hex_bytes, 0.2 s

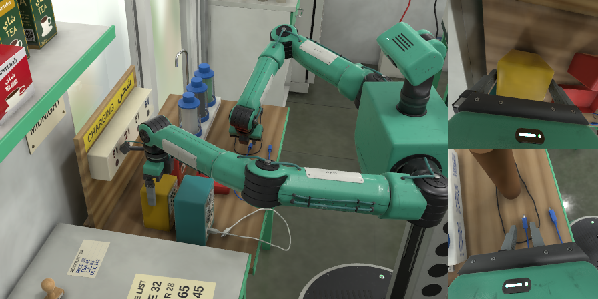R 95 1102 1571, 14 82 55, 96 1 -26, 29. L -190 1022 1205, -3 100 0, 23 0 97, 110. Base. Camera 1148, 0 59 81, 100 -1 0

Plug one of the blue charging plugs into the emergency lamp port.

800800800800800800BBD7FE803836800800800000800800800
